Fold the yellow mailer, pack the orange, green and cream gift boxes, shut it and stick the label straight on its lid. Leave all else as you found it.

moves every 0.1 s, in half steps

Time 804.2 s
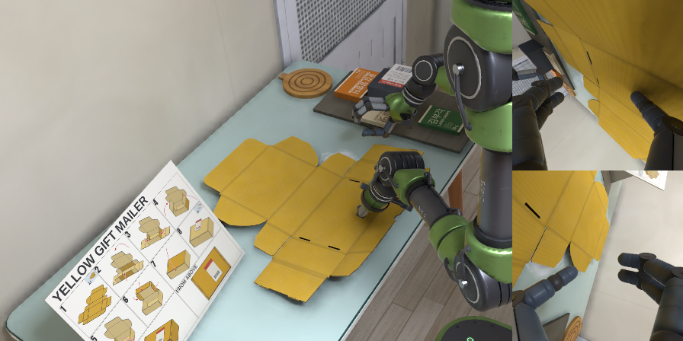C540 R530742566407535490467408478048t500467631i512532633m488532633e632700499 L534759521497559580440563451091t500554645i512447647m488447647e565700405

R428540565545426512500t500502499i500499499m500499499 L530566477533506551500
R429552555543424508500t500498500i500501500m500501500 L523560484526506540500
R432564545539422506500t500501499i500499499m500499499 L515544491516506523500
R435568538534424503500t500499499i500500499m500500499 L510534495
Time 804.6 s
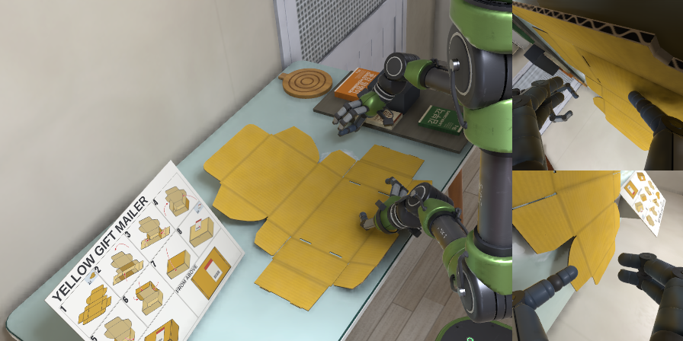C540 R518751575417536457491416446048t500467631i512532632m488532632e616699519 L537766519487545588424553462087t500551645i512447647m488447647e564699398

R443564530526432500500 Lt500504500
R450558525516442496500 L506528499t500505500
R456552520509448493500 Lt500507500
R469536515505462493500 L506524499499500490500t500508501
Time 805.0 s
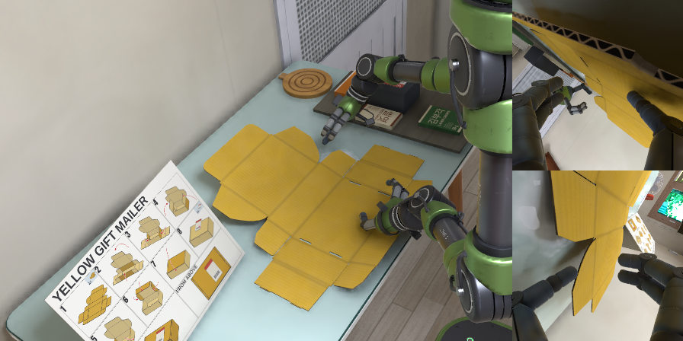C540 R509761578437542435511422439049t500467630i512532632m488532632e598690541 L537767519485545588423550462086t500549645i512447647m488447647e563699398

R483518508 Lt500509501
Lt500510500
R502502500 Lt500512500
Lt500512499
